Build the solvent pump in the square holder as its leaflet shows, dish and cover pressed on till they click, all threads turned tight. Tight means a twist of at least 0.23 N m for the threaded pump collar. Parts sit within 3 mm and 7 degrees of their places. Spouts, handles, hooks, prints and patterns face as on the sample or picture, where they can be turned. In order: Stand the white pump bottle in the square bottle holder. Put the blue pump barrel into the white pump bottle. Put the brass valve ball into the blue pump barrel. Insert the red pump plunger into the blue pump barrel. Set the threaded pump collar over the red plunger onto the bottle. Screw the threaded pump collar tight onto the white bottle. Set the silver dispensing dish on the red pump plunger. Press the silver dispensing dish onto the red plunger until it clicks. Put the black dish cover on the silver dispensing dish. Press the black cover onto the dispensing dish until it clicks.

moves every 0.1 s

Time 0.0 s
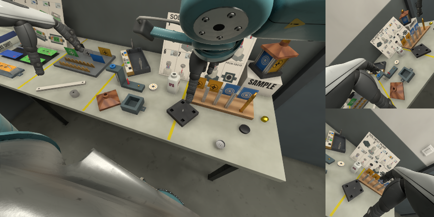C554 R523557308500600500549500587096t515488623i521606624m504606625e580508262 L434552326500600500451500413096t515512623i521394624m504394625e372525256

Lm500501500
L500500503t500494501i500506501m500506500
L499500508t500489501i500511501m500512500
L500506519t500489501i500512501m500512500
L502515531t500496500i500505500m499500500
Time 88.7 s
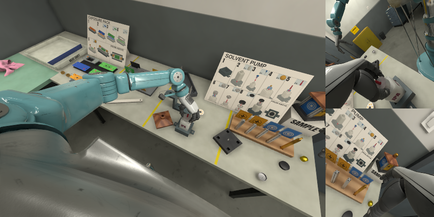C554 R651620294500600500564500577096t515488623i521606624m504606625e628544207 L532640336500600500422500562030t518475624i524431625m506431625e452577325

L500500500500517500500
L501500500500519500500t495479494
L501500500500516500500t495477493i499512497m501510497
Lt493476493i498513497
L500499500500503500500i498513497
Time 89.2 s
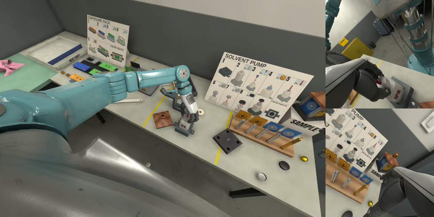C554 R651620294500600500564500577096t515488623i521606624m504606625e628544207 L531640336500600500439500579029t521475624i524431625m506432625e459576325

Lt491477493i498512497
Lt490478493
L501500500500505500500t489481494i499511497m501508497
L501500500500513500500t489482494i499510497
L501500500500518500500t488482494m501507497
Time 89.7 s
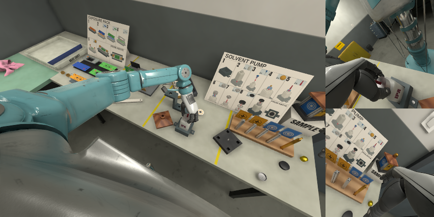C554 R651620294500600500564500577096t515488623i521606624m504606625e629544207 L532640336500600500448500586029t520475624i524431625m506431625e462576325

L501500500500520500500i499509498
L500499500500516500500t491480494i498511498m500508497
L499499499500509500500t493477493i498513497m500509497
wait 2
Lt493478493m501508497
hold
Ri501500500
Ri502500500m501500500
Rm502500500
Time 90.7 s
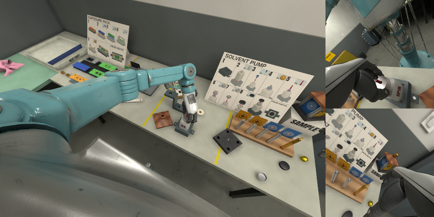C554 R651620293500600500564500577096t515488623i522605624m504606625e628544207 L532640336500600500463500593029t516475624i524430625m505432625e469574323

Ri502500500
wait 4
Lt495489498i499507499m501504499
Lt501500500i500501500m500501500
Lt500501500i500499500m500499500
Lt500501500i500498500m500498500
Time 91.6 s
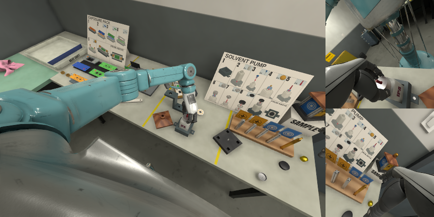C554 R651620294500600500564500577096t515488623i524605624m506606625e628544207 L531640336500600500464500593033t518478625i524429626m505431625e469574324

L500500500t499501500i500497500m500497500
Lt499502500i500497500m500497500
Lt498507500i500494500m500492500
Lm501493500
Lt498505500
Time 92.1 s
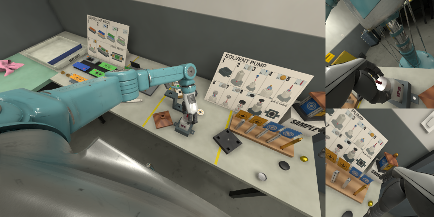C554 R651620294500600500564500577096t515488623i524605624m506606625e628544207 L531640336500600500465500594046t516484625i524423626m506423625e470574324

Lt499501500
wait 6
L500495500
L500487500
L500482500
L499480500e493490507
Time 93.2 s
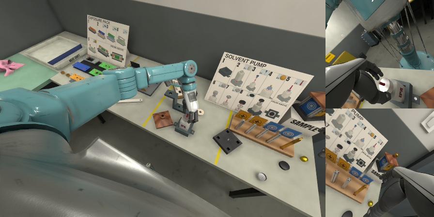C554 R651620294500600500564500577096t515488623i524605624m506606625e628544207 L532636336500600500465500594047t515484625i524422626m506422625e468572325

L500485500500493500500
L500493501500480500500
L500499500500466500500
L499500500500455500500
L499500500500450500500
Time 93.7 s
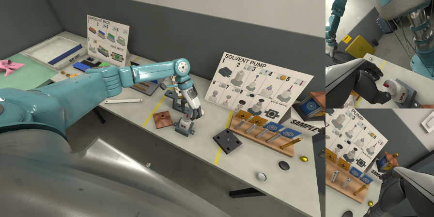C554 R651620294500600500564500577096t515488623i524605624m506606625e628545207 L532632336500600501427499568047t515484625i524422626m506422625e452574327

L500500499499450500500e458502498
L501500499499453499500e468507494
L500500499499460499500
L500497500500470499500
L499491501500483500500
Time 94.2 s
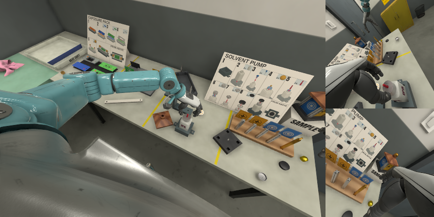C554 R651620294500600500564500577096t515488623i524605624m506606625e628544207 L531631336500600500400500498047t515484625i524422626m506422625e437577324

L495483501500491500500
L486473503500492500500
L476466505499489500500
L467466508499485500500
L462470509500483500500
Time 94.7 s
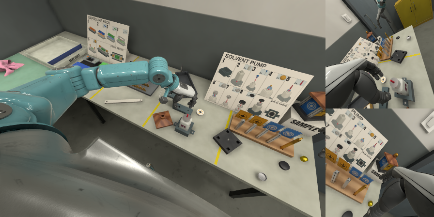C554 R651620294500600500564500577096t515488623i524605624m506606625e628544207 L522617338501600500403501477047t515484625i524422626m506422625e426571325

L461475508500482501500
L461479508500482501500
L462482508499482500500
L463485509499482500500
L463487509500482501500
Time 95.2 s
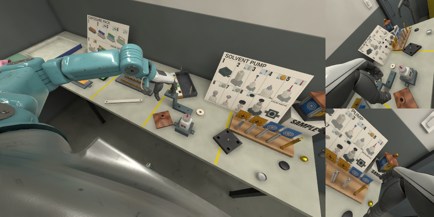C554 R651620294500600500564500577096t515488623i524605624m506606625e628545207 L501606343501600500416500446047t515484625i524422626m506422625e408562320

L463488509500482501500
L462490508500481500500
L460491508500481500500
L459492509500482500500
L457495510500482501500
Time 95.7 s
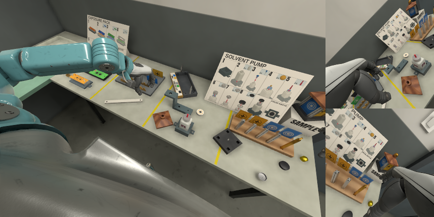C554 R651620294500600500564500577096t515488623i524605624m506606625e628545207 L480600347501600500439501421047t515484625i524422626m506422625e394550311

L453498511500482501500
L452503511500483500500
L456511509500486500500
L465517507499489500500
L480518505499493500500
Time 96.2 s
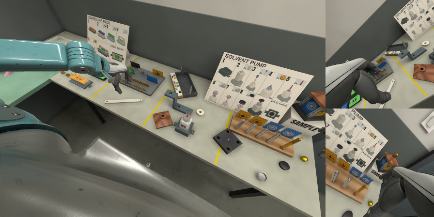C554 R651620294500600500564500577096t515488623i524605624m506606625e628545207 L457604353501600500464500407047t515484625i524422626m506422625e384535300

L492514503500496501500
L499507500
hold
hold
hold
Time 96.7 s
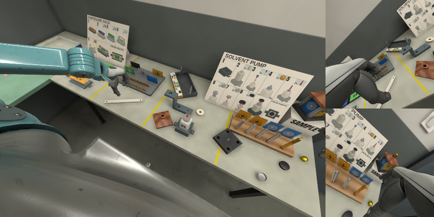C554 R651620294500600500564500577096t515488623i524605624m506606625e628544207 L455607353500600500467500406047t515484625i524422626m506422625e384535300

B497500500
B487500500
B473500500
B465500500
B468500500
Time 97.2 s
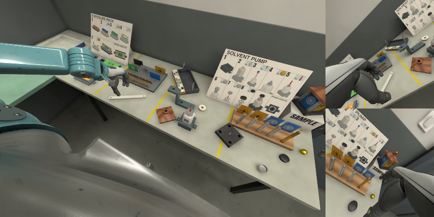C554 R652619294500600500564500577096t515488623i524605624m506606625e630545209 L455607353500600500467500406047t515484625i524422626m506422625e386536303

B481500500
hold
hold
hold
hold
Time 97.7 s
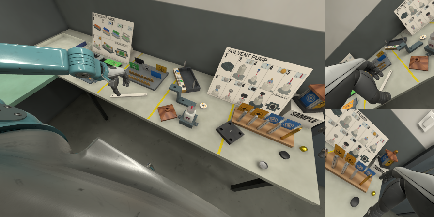C554 R651620293500600500564500577096t515488623i524605624m506606625e628545207 L455607353500600500467500406047t515484625i524422626m506422625e384535300

hold
hold
hold
hold
hold
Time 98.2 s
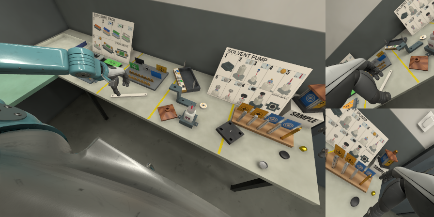C554 R651620294500600500564500577096t515488623i524605624m506606625e628545207 L455607353500600500467500406047t515484625i524422626m506422625e384535300

B502499500
B511496500
B526492500
B540488500
B548485500
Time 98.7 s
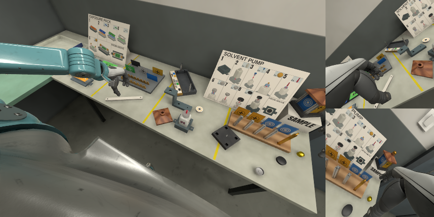C554 R651620294500600500564500577096t515488623i524605624m506606625e626544205 L455607353500600500467500406047t515484625i524422626m506422625e382535298

B549484500
B544485500
B533489500
B518494500
hold
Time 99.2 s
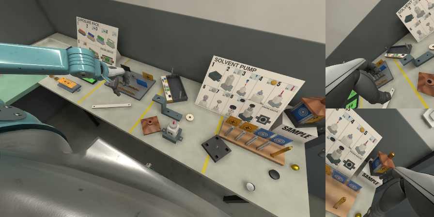C554 R651620293500600500564501577096t515488623i524605624m506606625e627544206 L455607353499600500467499406047t515484625i524422626m506422625e383535299

hold
hold
hold
hold
hold
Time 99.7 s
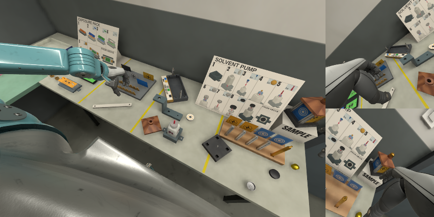C554 R651620293500600500564500577096t515488623i524605624m506606625e628544207 L455607353500600500467500406047t515484625i524422626m506422625e384535300

hold
hold
hold
B500499499
B500492492
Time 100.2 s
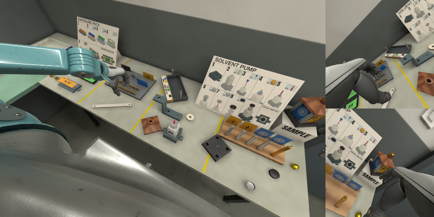C554 R651620293500600500564500577096t515488623i524605624m506606625e628544207 L455607353500600500467500406047t515484625i524422626m506422625e384535300

B500480478
B501466463
B501454450
B500445442
B499441437
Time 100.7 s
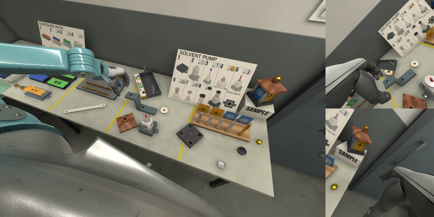C554 R651620293500600500564500577096t515488623i524605624m506606625e626544211 L455607353500600500467499406047t515484625i524422626m506422625e379535299

B499441436
B499445440
B500453448
B500463460
B500476474
